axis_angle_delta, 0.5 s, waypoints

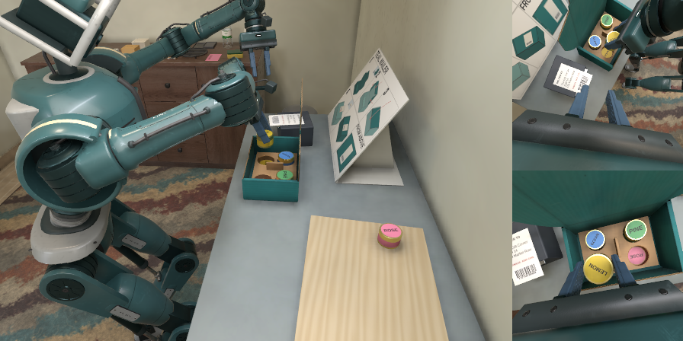R 476 82 117, 40 -14 -91, -33 -94 0, 49. L 506 257 239, 0 -45 -90, -100 3 -1, 32. Base. Camera 267 -796 632, 16 80 -58, 97 -22 -4

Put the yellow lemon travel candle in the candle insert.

right position: 0.1 0.1 -5.0; rotation: 0.20 -0.21 -0.96 1.3; gripper: 4.3
left position: 0.0 0.0 0.0; gripper: 3.2
base: 0.0 0.0 0.0
